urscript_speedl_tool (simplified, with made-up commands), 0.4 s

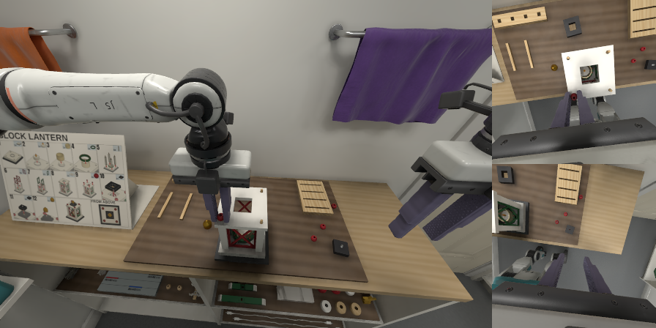R 295 280 156, 0 100 0, 100 0 -8, 48. L -57 337 223, 0 100 0, 100 0 -8, 16. Base. Head 4 40. Camera 1376, 0 64 77, 100 0 0

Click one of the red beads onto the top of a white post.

right: speedl(in_tool([0.000, 0.000, 0.000, 0.00, 0.00, 0.00]), a=5)
right: rq_move(159)
left: speedl(in_tool([0.001, 0.000, 0.025, 0.00, 0.00, 0.00]), a=5)
left: rq_move(240)
set_base([0.000, 0.000, 0.000])
set_head([0.00, 0.00])
